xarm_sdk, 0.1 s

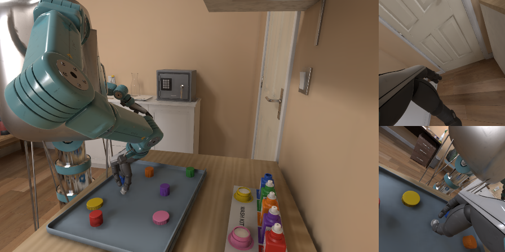R 160 -260 37, -1 0 -100, -49 87 1, 9, tips 15 30 125, 15 64 126, 6 44 74. L 336 368 44, 0 0 -100, -100 0 0, 96, tips 15 12 123, 21 -106 124, 4 -106 125. Base. Camera 111 -915 419, 37 89 -28, 93 -38 2
right.set_servo_cartesian([160.3, -260.3, 36.5, 179.6, -0.2, -150.7])
right.set_gripper_position(76)
right.move_thumb(15.1, 30.3, 124.8)
right.move_index(15.1, 63.8, 125.8)
right.move_middle(6.4, 43.9, 73.9)
left.set_servo_cartesian([335.6, 368.4, 43.6, 180.0, 0.0, -90.0])
left.set_gripper_position(850)
left.move_thumb(15.2, 12.0, 123.1)
left.move_index(21.2, -105.6, 124.2)
left.move_middle(4.1, -106.2, 125.3)
base.move(0.0, 0.0, 0.0)

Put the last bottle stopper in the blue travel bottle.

right.set_servo_cartesian([160.3, -260.4, 28.5, 179.8, -0.1, -150.7])
right.set_gripper_position(8)
right.move_thumb(15.1, 36.3, 124.8)
right.move_index(16.1, 57.8, 125.8)
base.move(0.1, -0.1, 0.0)
